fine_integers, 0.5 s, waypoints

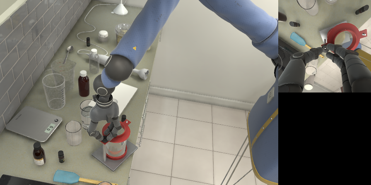R 761 127 1091, -1 0 -100, -78 -62 1, 10, tips 0 -17 177, 15 16 178, -15 15 178. Base. Camera 559 892 2022, 8 -75 -66, -98 -18 8
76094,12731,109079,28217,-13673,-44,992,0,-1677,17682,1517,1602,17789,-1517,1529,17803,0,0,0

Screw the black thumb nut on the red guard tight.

75907,12836,108756,31329,-2113,-27,14,0,-802,17484,1517,969,17667,-1517,878,17721,0,8,0
